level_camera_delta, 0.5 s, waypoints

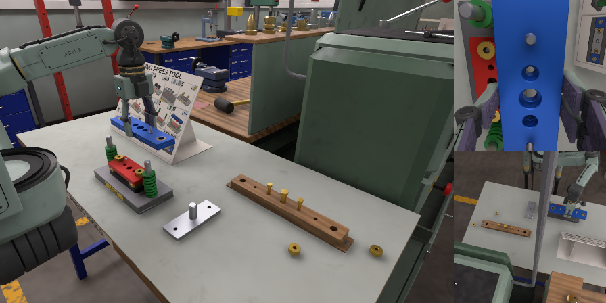R -241 323 744, 0 100 0, 69 0 72, 58. Base. Camera 485, 1 47 88, 100 -2 0

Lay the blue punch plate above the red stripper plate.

R478502447500500500490 B500500500
